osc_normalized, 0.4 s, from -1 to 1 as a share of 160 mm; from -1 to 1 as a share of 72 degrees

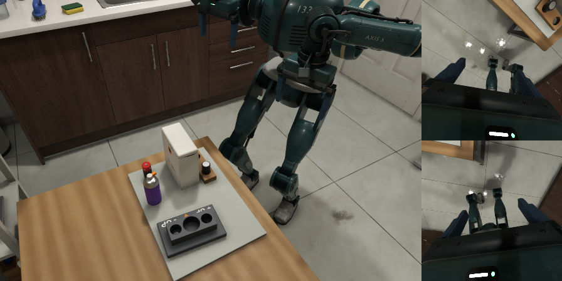R 332 -120 298, 0 0 -100, 0 -100 0, 110. L 425 230 250, 0 0 -100, 0 -100 0, 110. Base. Camera 1054 449 705, -57 -46 -68, -64 77 1

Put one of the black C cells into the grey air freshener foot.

[0.000, 0.000, 0.000, 0.000, 0.000, 0.000, -1.00, 0.000, 0.000, 0.000, 0.000, 0.000, 0.000, -1.00, 0.108, 0.171, -0.003]
